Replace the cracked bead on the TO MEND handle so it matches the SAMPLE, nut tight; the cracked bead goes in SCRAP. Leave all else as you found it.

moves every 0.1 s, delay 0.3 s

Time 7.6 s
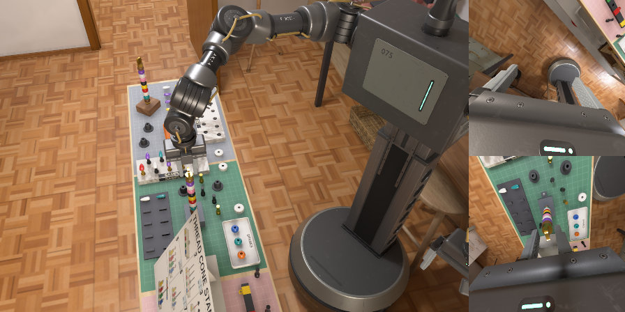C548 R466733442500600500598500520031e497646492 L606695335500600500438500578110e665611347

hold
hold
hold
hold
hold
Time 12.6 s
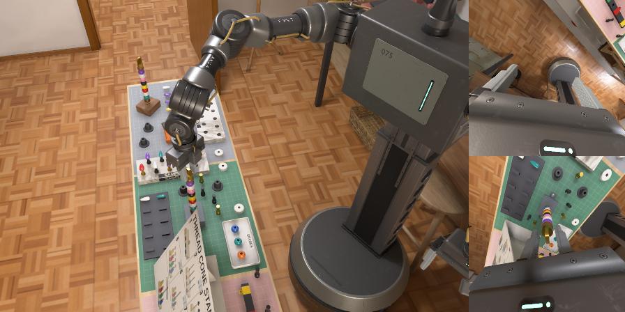C548 R466736441500600500575500566031e497650492 L606695335500600500438500578110e665611347

R500502500500560500500e500502499
R500501500500560500500e500500500
R500502500500560500500
R501501500500561500500e500503499
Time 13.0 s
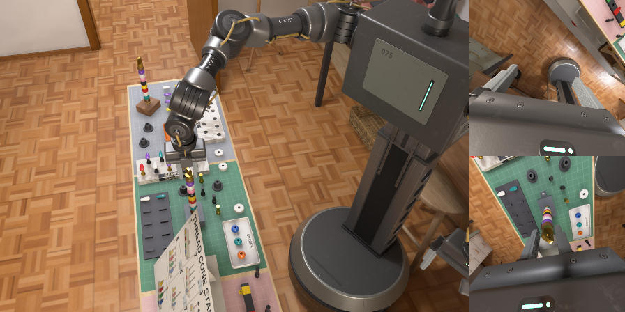C548 R466736441500600500600500502031e497650492 L606695335500600500438500578110e665611347

R500502501500560500500
R500501500500559500500e499505501
R500502501500556500500
R500501500500538500500
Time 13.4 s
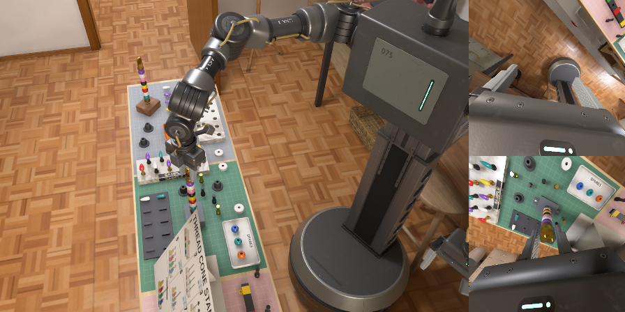C548 R466737441500600500571500430031e497651492 L606695335500600500438500578110e665611347

hold
hold
R500499500499500500469
hold
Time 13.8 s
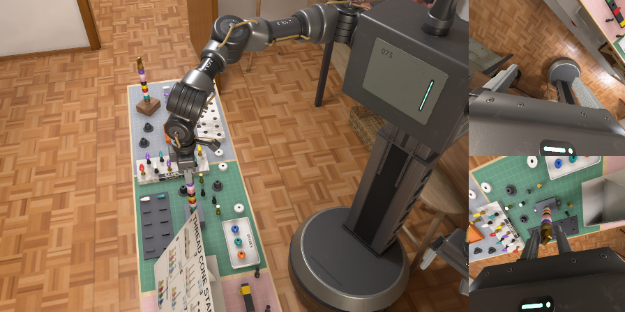C548 R466737441500600500506500400031e496654492 L606695335500600500438500578110e665611347

hold
hold
hold
hold
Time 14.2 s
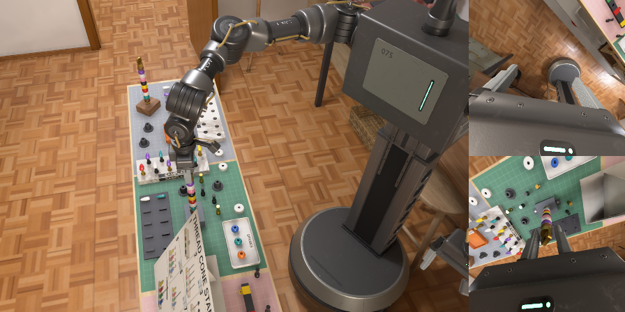C548 R466737441500600500505500400021e496654492 L606695335500600500438500578110e665611347

R501500500500477500500
R501500500500453500500
R500500500500438500500e503488496
R500500500500438500500
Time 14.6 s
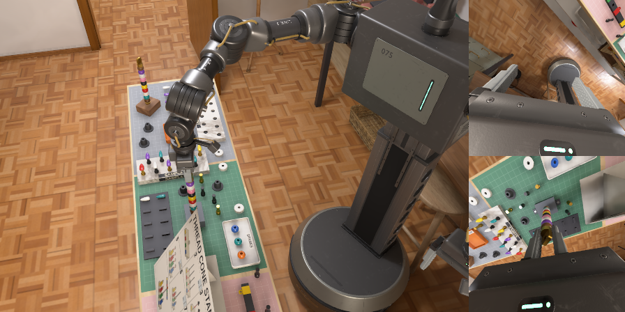C548 R466737441500600500513500401021e496654492 L606695335500600500438500578110e665611347

R500500500501438501500
R500500500500438501500e503487497
R499500500500437500500
R499500501500437500500e501495500
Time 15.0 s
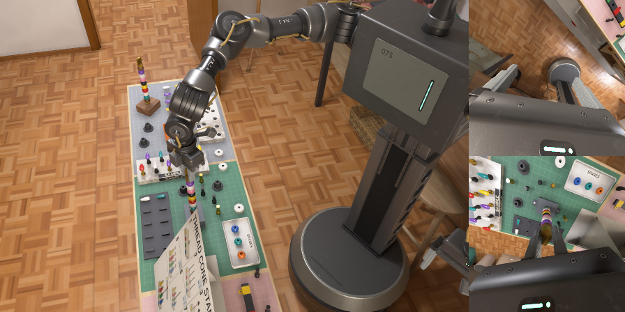C548 R466737441500600500582500442021e497649492 L606695335500600500438500578110e665611347

R500500501500436501500
R500500501500437501500e500499500
R500500500500437501500e500501499
R499500500500438501500e500503498
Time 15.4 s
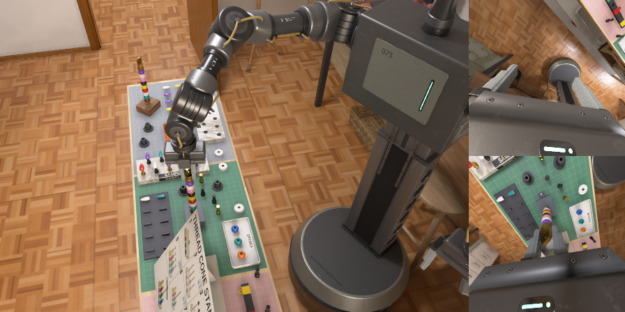C548 R466737441501600500597499522021e498646491 L606695335500600500438500578110e665611347

R499500500500437500500e500501500
R500500500500437500500
R500500500500437501500e500499500
R500500500500437501500e499502502
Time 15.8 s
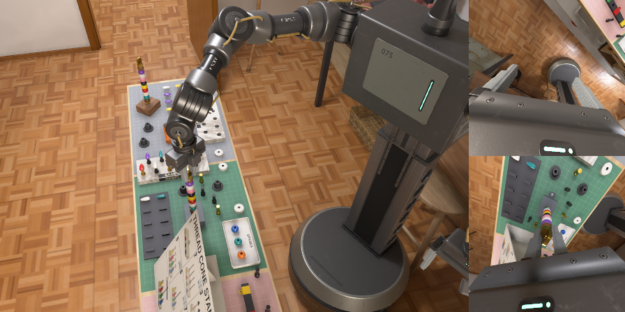C548 R466737441500600500558500582021e498647491 L606695335500600500438500578110e665611347

R499500500500437500500
R499500500500437500500e500500500
R500500500500437500500e500500500
R500500500500438500500e499502502
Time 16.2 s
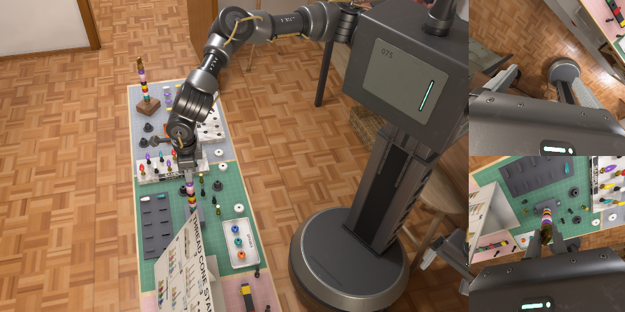C548 R466737441500600500468500595021e498646491 L606695335500600500438500578110e665611347

R500500500500437500500e499501503
R500500500500437500500e500499501
R500500500500437500500e500499501
R499500500500437500500e500500501
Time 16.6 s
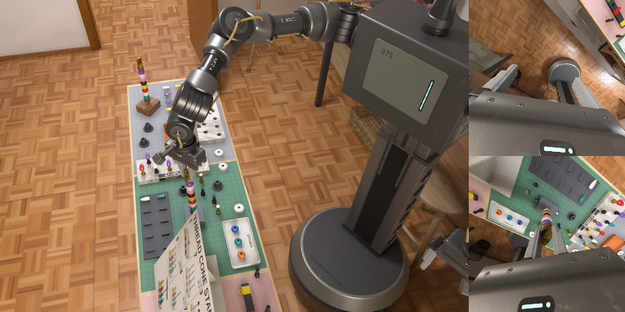C548 R466737441500600500413500549021e498646491 L606695335500600500438500578110e665611347

R499500500500437500500e500501500
R499500500500437500500
R500500500500437501500
R500500500499441501510
